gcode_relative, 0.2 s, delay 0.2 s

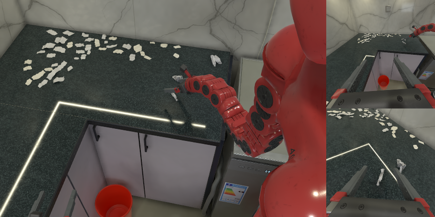R 454 -595 940, 59 -45 -67, -60 -80 0, 80. L 672 89 1163, 19 -91 -37, -97 -22 4, 80. Camera 304 393 2036, 12 -61 -79, -98 -20 0

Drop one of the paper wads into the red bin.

T1 G91 G1 X-0.2 Y-3.2 Z-25.3 A-0.1 B-0.5 C-3.9 S80.0
